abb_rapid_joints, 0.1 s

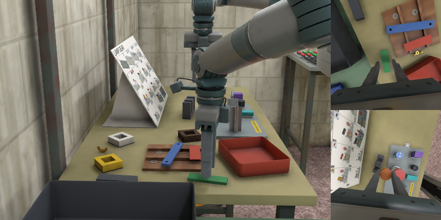R joints 97 43 -99 126 -89 89 -8, 489 -208 146, 1 -9 -100, -100 0 -1, 40. L joints 98 55 -119 122 -99 68 -125, 494 299 36, 0 0 -100, -22 -98 0, 45. Torso joints 738. Base. Camera 562 1195 454, 4 -96 -29, -100 -4 0
T_ROB_R: MoveAbsJ [97.5,43.4,-99.1,125.5,-89.4,88.8,-8.3], vmax, fine, tool0;
T_ROB_R: g_MoveTo 40.1;
T_ROB_L: MoveAbsJ [98.1,55.0,-119.3,121.8,-98.6,68.1,-125.2], vmax, fine, tool0;
T_ROB_L: g_MoveTo 45.1;
Set_torso [737.9];
Set_base [0.0,0.0,0.0];

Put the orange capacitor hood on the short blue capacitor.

T_ROB_R: MoveAbsJ [96.9,52.7,-100.0,132.4,-91.1,89.4,-10.6], vmax, fine, tool0;
T_ROB_R: g_MoveTo 32.0;
